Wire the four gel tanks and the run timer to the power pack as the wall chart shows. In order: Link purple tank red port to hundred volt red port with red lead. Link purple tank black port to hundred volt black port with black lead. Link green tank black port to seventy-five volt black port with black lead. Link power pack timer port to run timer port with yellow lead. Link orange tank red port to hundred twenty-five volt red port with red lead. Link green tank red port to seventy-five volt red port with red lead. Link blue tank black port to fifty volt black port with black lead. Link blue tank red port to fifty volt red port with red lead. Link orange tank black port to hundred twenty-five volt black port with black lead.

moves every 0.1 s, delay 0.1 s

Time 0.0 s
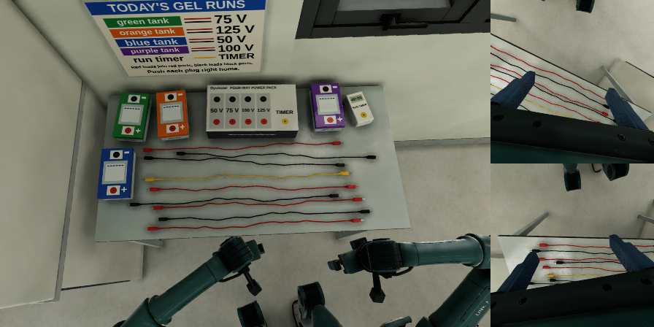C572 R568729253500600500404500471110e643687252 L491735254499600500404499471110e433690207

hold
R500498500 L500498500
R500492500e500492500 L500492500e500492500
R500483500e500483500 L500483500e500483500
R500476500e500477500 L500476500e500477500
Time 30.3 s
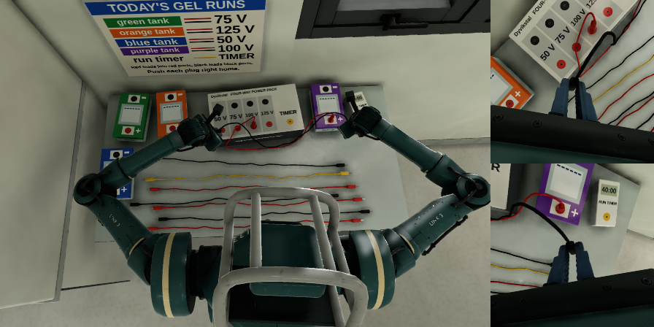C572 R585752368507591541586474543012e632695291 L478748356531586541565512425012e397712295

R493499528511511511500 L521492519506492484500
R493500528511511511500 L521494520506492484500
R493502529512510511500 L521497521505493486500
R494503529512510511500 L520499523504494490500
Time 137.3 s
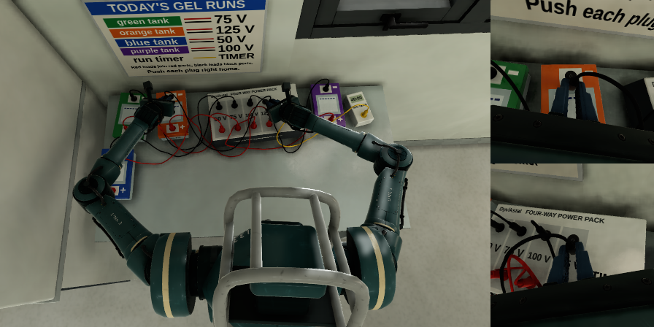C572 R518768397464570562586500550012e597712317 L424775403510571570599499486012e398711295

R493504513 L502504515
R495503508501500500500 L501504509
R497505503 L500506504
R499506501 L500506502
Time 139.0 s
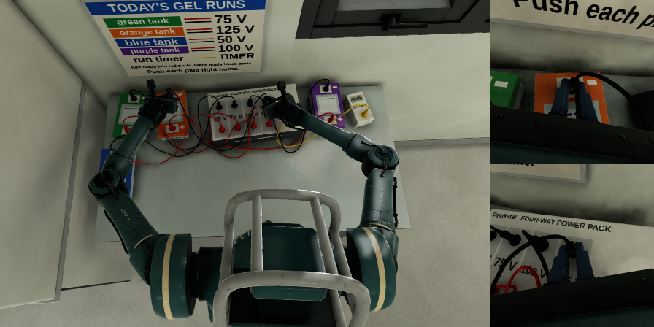C572 R516772400463567564586500550012e591716317 L425780407510569572599500486012e404716299

R501514499 L500513499
R500507500 L500507499
R500500500 L500501499
R500499500 L500499499
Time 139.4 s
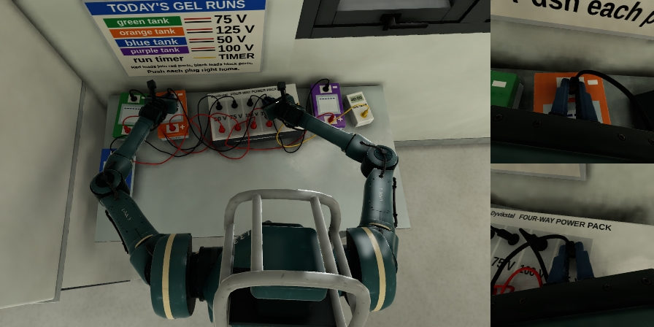C572 R516773400463569563586500550012e591716318 L425781407510569572599500486012e403715299

hold
hold
R501499500501500500510 L500499499500500500510
R501499500501500500509 L500499499500500500509
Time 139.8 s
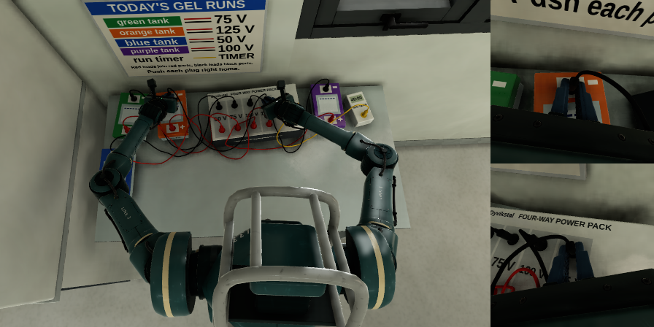C572 R516773400464569562586500550013e591716318 L425781407510570571599500486012e403715299

R500500500500500500500
hold
R500499499 L500499499
R504491494e509493499 L499491493
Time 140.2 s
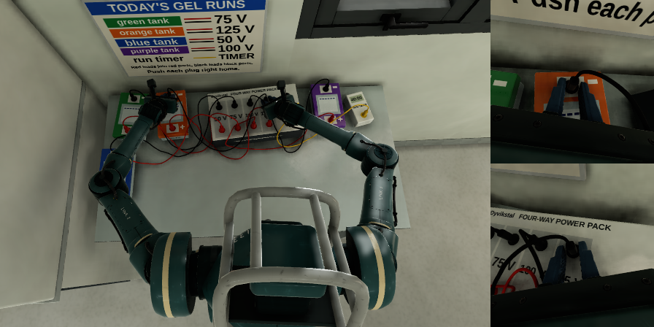C572 R516773400464569562586500550021e591716318 L425780407510570571599500486021e403715299

R508482488e518488497 L498481486
R513470480e527484494 L496469477
R516462474e533482490 L495462470
R519458473500502500500e533481488 L493459465500496500500
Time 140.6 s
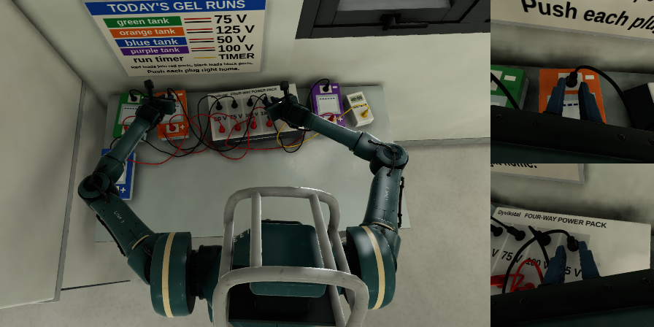C572 R520764393464569563586500550021e602710315 L424771399510570571599500486021e393709291

R521460473500505500500e530481487 L492459464500492500500
R523463475500508500500 L490462462499488500500
R526465476500510500500 L487465459500486499500
R529471477499511500500 L485471456500485500500
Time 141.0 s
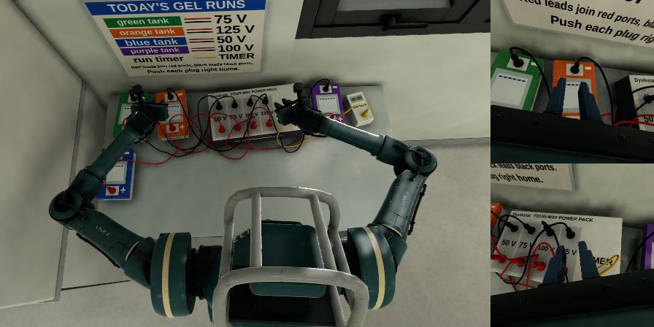C572 R529748382469569566590500543021e614703309 L420755384501570571600500499021e383702277

R532476478500510500500 L483475454500485500500
R535482479500509500500 L482481452499485500500
R536487481500509500500 L480486450499486500500
R536493482499508500500 L480492449499489500500
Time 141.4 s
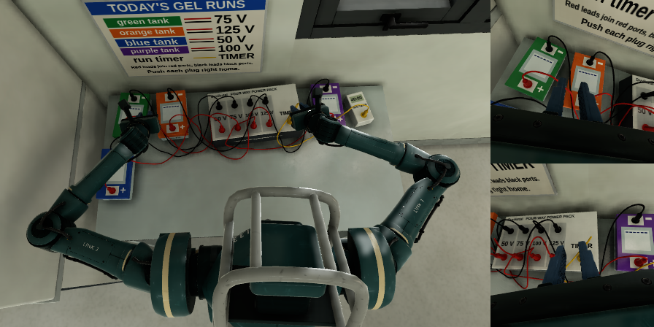C572 R543738373478569569595500530021e624700300 L413745364486570570598500520021e377697262

R534497484499506500500e520493476 L480496452500491500500
R526500488 L485500463
R517501493500502500500 L490501476499498500500
R508502497 L495501489
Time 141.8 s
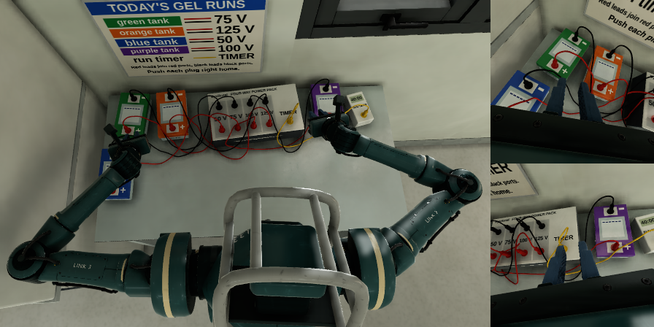C572 R556737367483569570597500523021e631698291 L405743346479570568595500530021e375693247

R503501500500500499500
hold
R500500500
hold
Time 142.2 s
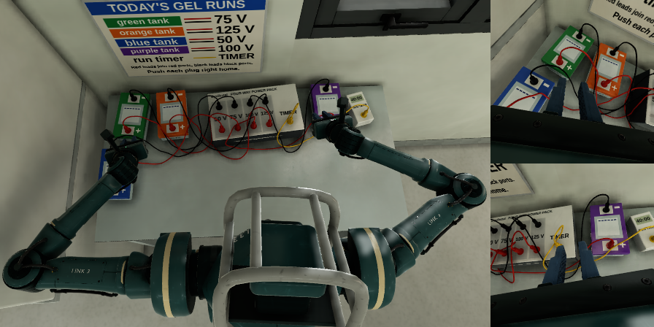C572 R557738367484569570597499523021e632698291 L405743345479570568595500530021e375692246

hold
hold
hold
hold
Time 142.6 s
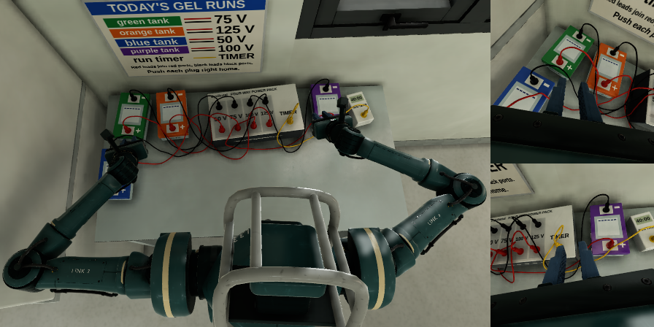C572 R557737366484569570597499523021e632698291 L405743345479570568595500530021e375692246

hold
hold
hold
hold
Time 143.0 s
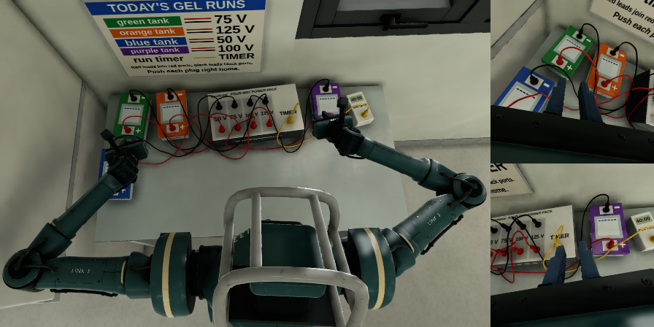C572 R557737366484569570597499523021e632698291 L405743345479570568595500530021e375692246

done
